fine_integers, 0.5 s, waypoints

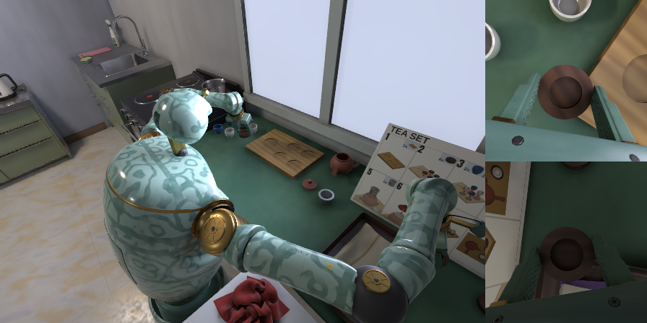R 562 -557 869, 15 -32 -94, -92 -40 -1, 58. L 574 298 858, 30 13 -94, 41 -91 0, 57. Base. Camera 13 -567 1519, 40 66 -64, 80 -59 -12
56195,-55703,86871,24400,-15967,4485,5751,57399,29842,85842,-29636,-6432,-5084,5730,0,0,0

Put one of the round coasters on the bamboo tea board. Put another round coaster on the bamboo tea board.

53908,-37963,88188,28851,-8314,5210,4765,65831,16177,86169,-31050,-294,-5456,4749,1,2,7
